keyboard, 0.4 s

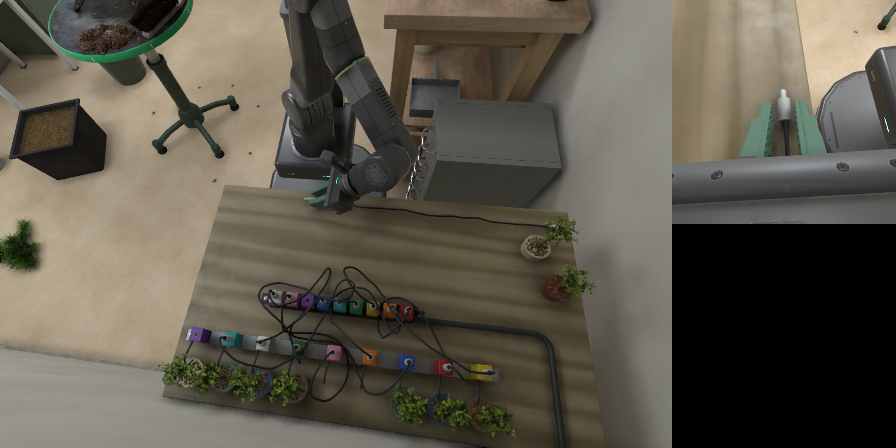R -96 721 395, -70 71 12, 16 0 99, 19. Base. Camera 740, -6 91 41, 100 7 0

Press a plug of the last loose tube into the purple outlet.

> f4 x19
